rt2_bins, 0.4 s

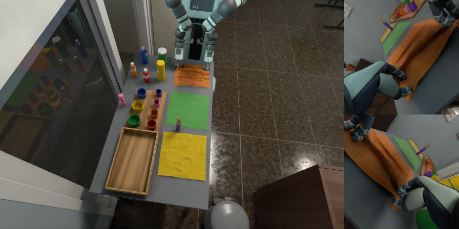R 367 -87 1, 2 -1 -100, 99 10 2, 10, tips 13 29 104, 17 51 105, 3 53 105, -10 48 102. L 353 88 1, 1 0 -100, -100 -5 -1, 23, tips 13 -21 105, 17 -54 106, 3 -60 106, -11 -54 102. Base. Camera 1318 19 971, -49 -8 -87, -18 98 1

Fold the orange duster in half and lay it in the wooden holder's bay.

0 129 128 128 128 128 128 255 129 134 126 128 125 127 128 125 128 128 128 128 128 128 128 128 128 128 255 131 100 114 127 145 120 128 139 124 128 132 128 128 128 128
